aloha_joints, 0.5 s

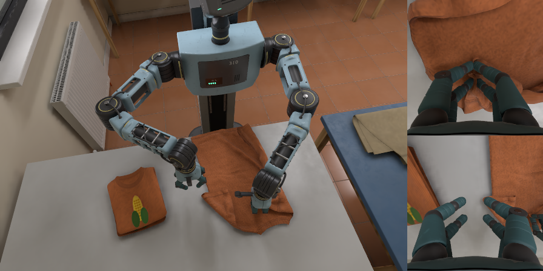R joints 94 46 -89 98 94 -94 -37, 491 -191 921, 0 0 -100, 0 100 0, 30, tips 19 -23 131, 19 23 131, -19 23 131, -19 -23 131. L joints 87 5 -96 48 91 -83 33, 587 42 828, 1 1 -100, -98 18 0, 0, tips 19 3 131, 19 -8 132, -19 -8 133, -19 7 133. Torso joints 615. Base. Camera 829 -141 1753, -53 2 -84, 14 99 -6
[1.515, 0.081, -1.674, 0.844, 1.590, -1.450, 0.583, 0.00, 0.019, 0.003, 0.131, 0.019, -0.008, 0.132, -0.019, -0.008, 0.133, -0.019, 0.007, 0.133, 1.646, 0.804, -1.546, 1.714, 1.635, -1.637, -0.652, 0.27, 0.019, -0.023, 0.131, 0.019, 0.023, 0.131, -0.019, 0.023, 0.131, -0.019, -0.023, 0.131, 0.615, 0.000, 0.000, 0.000]

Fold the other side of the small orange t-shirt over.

[1.516, 0.250, -1.613, 1.032, 1.621, -1.394, 0.594, 0.00, 0.019, -0.026, 0.111, 0.019, 0.032, 0.101, -0.019, 0.034, 0.099, -0.019, -0.034, 0.098, 1.640, 0.789, -1.541, 1.708, 1.630, -1.642, -0.810, 0.27, 0.019, -0.023, 0.131, 0.019, 0.023, 0.131, -0.019, 0.023, 0.131, -0.019, -0.023, 0.131, 0.615, 0.000, 0.000, 0.000]
